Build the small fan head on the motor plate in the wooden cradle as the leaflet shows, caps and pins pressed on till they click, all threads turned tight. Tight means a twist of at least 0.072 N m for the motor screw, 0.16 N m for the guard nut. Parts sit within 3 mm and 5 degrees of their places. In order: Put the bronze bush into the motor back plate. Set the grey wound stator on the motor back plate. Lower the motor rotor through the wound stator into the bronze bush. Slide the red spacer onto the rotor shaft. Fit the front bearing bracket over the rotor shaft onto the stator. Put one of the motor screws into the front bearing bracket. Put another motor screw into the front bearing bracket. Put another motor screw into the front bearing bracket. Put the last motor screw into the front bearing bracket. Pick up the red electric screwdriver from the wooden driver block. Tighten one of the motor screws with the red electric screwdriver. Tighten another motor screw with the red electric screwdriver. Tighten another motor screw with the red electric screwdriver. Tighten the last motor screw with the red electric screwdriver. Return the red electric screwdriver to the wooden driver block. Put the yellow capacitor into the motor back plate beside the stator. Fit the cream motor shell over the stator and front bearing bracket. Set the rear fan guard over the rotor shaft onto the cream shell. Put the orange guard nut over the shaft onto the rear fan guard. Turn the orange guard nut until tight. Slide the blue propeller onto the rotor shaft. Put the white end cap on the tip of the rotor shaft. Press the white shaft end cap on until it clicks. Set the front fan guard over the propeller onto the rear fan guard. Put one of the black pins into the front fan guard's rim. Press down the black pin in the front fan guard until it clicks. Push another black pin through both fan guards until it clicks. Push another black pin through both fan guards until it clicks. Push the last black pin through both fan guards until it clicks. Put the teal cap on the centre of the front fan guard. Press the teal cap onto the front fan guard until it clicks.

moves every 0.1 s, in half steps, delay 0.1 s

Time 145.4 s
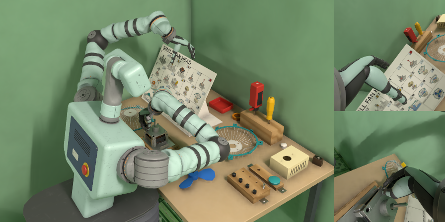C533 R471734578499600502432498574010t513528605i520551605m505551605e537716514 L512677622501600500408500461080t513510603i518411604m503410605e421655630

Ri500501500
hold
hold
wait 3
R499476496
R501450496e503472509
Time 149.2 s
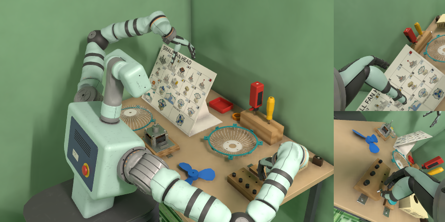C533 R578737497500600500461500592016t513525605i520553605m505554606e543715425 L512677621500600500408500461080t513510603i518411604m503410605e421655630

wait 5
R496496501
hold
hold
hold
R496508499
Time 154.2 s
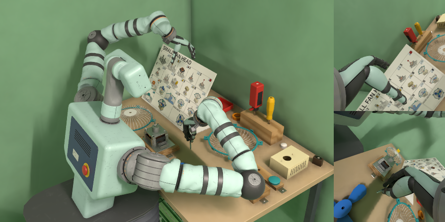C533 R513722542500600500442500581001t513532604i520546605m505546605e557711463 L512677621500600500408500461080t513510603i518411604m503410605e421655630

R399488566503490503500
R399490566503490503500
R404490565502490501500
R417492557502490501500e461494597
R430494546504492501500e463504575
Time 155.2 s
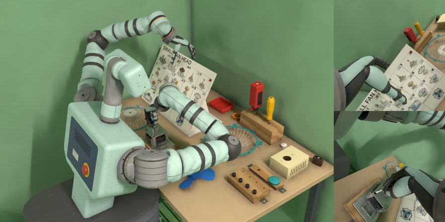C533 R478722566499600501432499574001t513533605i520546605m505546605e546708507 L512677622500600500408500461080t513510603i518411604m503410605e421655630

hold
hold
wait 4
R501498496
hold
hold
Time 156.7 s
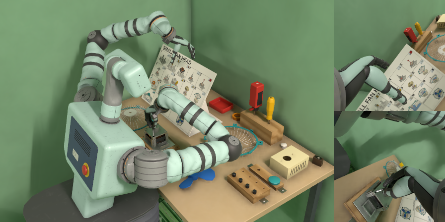C533 R479724566502600503432499574001t512533605i520546605m505547606e546709506 L512677622501600500408500461080t513510603i518411604m503410605e421655630

hold
hold
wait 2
Rt501503499m500497499
hold
hold
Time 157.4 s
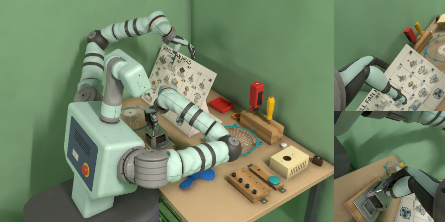C533 R479724566502600503432499574001t512533605i520546605m505546605e546709506 L512677622501600500408500461080t513510603i518411604m503410605e421655630

R499496498502500501500
R498496499
hold
hold
hold
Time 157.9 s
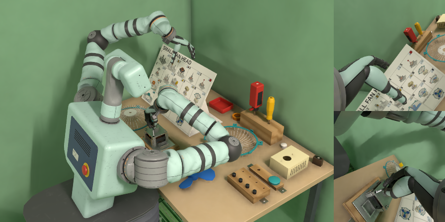C533 R479724566502600504432498574001t513532605i520546605m505546605e546709506 L512677622501600500408500461080t513510603i518411604m503410605e421655630

hold
hold
hold
hold
R501496498501500504500
R501496498500500506500
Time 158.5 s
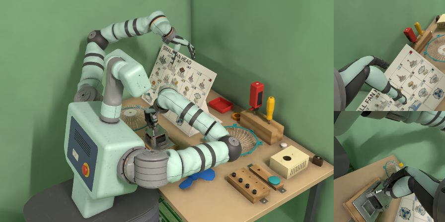C533 R479724566501600504432497574001t513532605i520546605m505546605e546710506 L512677622501600500408500461080t513510603i518411604m503410605e421655630

R501498496498500506500
R499498498498500506500
R499496498
hold
hold
hold
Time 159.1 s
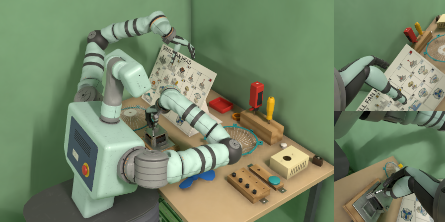C533 R479723566497600503432496574001t513532605i520546605m505546605e546711505 L512677622501600500408500461080t513510603i518411604m503410605e421655630

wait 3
R499502498498500499500
R499506498
R499506498499500498500
R499506498
hold
hold
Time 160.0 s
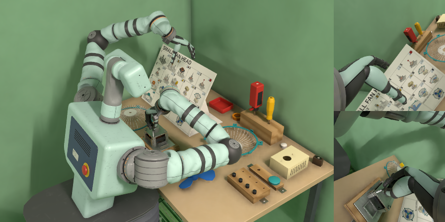C533 R479726566498600502432497574001t513532605i520546605m505546605e546712505 L512677622501600500408500461080t513510603i518411604m503410605e421655630

hold
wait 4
R499512496
R499524496502500501500
R499528498
R501528498
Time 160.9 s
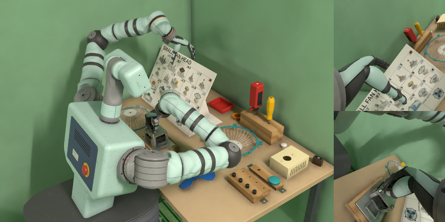C533 R479730566498600503432497574001t513532605i520546605m505546605e545716504 L512677622501600500408500461080t513510603i518411604m503410605e421655630

R499520498e494530492
R499510498
hold
hold
hold
Rt500502500i500499500m500499500
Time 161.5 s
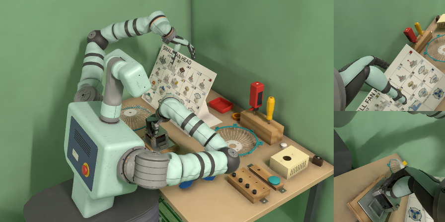C533 R479734566498600503432497574001t513532605i520546605m505546605e545719503 L512677622501600500408500461080t513510603i518411604m503410605e421655630

R499498498499500502500t500499500i500499500m500499500
Ri500501500m500501500
Rt500498500i500502500m500502500
Rt500498500i500503500m500503500
Rt500497500i500503500m500503500
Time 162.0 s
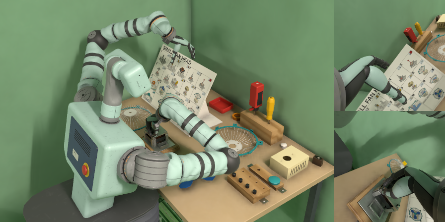C533 R479734566497600502432496574005t513530605i521548605m505548606e544720503 L512677622501600500408500461080t513510603i518411604m503410605e421655630

Rt500496500i500505500m500505500
Ri500503500
Ri499502500
hold
hold
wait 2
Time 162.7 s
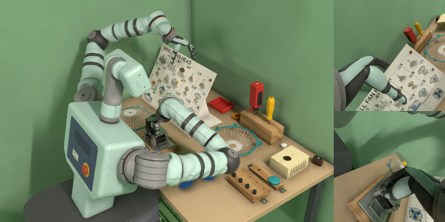C533 R479734566497600502432496574014t513526605i520552605m505553606e544720503 L512677622501600500408500461080t513510603i518411604m503410605e421655630

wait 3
R499478496 L515496492500490500500
R499458496 L534496489500478500500
R501436498 L559498484500466500500
R501420498 L577498479502454501500
R501426498 L582498478502450501500
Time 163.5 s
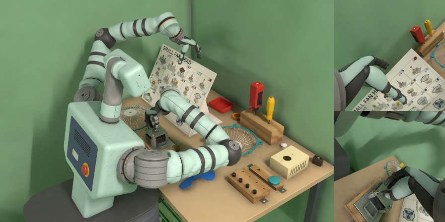C533 R479721566497600502432497574014t513526605i520552605m505553606e546708505 L524677619500600499421499439080t513510603i518411604m503410605e436651625

R499444496e502466509 L575496480502454499500
R497470497e499488504 L553496484502466499500
R499490498 L531496488501480498500
R498496499 L512496493
L503498497502498499500
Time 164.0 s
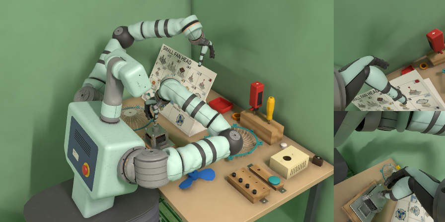C533 R479714566497600502432496574014t513526605i520552605m505553606e546702507 L537677616500600499440499420080t513510603i518411604m503410605e451647616

hold
hold
B500501500
B500509500
B499523499
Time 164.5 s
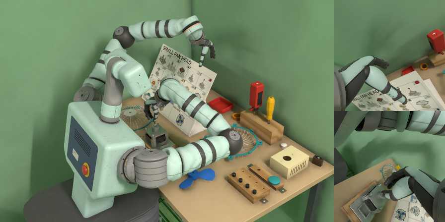C533 R478714566497600503432496574014t513526605i520552605m505553606e546703508 L537677616500600501440500420080t513510603i518411604m503410605e450647618

B499538498
B499548498
B498552498
B498550498
L501496490500500500500 B499542499
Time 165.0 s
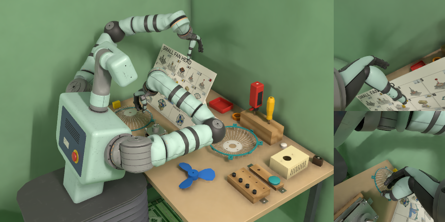C533 R463714588497600502433497574014t513526605i520552605m505553606e531703528 L522677638500600500439500421080t513510603i518411604m503410605e437647638

B499529499
R505496489502500501500 B500514499
L505494489
hold
hold
